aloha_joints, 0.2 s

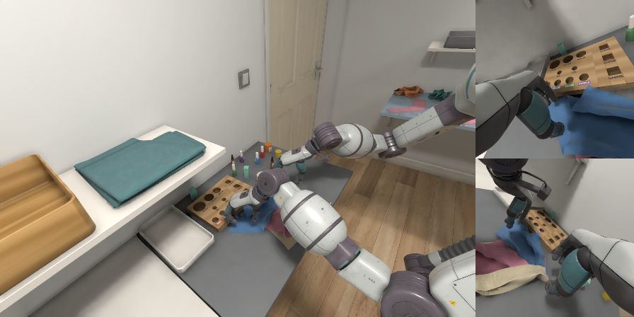R joints 42 32 -29 121 14 -85 39, 669 -162 110, 8 0 -100, 100 -1 8, 55, tips 21 21 153, 30 96 155, 6 96 155. L joints 57 12 -36 88 6 -80 39, 822 37 50, 0 1 -100, -100 -7 -1, 55, tips 21 -21 153, 30 -96 155, 5 -96 155. Torso joints 483. Base. Camera 624 604 755, 27 -78 -57, -96 -27 -9
[0.998, 0.208, -0.627, 1.533, 0.100, -1.404, 0.677, 0.46, 0.021, -0.021, 0.153, 0.030, -0.096, 0.155, 0.005, -0.096, 0.155, 0.735, 0.555, -0.507, 2.105, 0.242, -1.486, 0.682, 0.46, 0.021, 0.021, 0.153, 0.030, 0.096, 0.155, 0.006, 0.096, 0.155, 0.483, 0.000, 0.000, 0.000]

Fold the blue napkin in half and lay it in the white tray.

[0.990, 0.203, -0.628, 1.485, 0.095, -1.348, 0.676, 0.46, 0.021, -0.021, 0.153, 0.030, -0.096, 0.155, 0.005, -0.095, 0.154, 0.735, 0.553, -0.507, 2.107, 0.237, -1.494, 0.688, 0.46, 0.021, 0.020, 0.153, 0.030, 0.096, 0.155, 0.006, 0.096, 0.155, 0.483, 0.000, 0.000, 0.000]
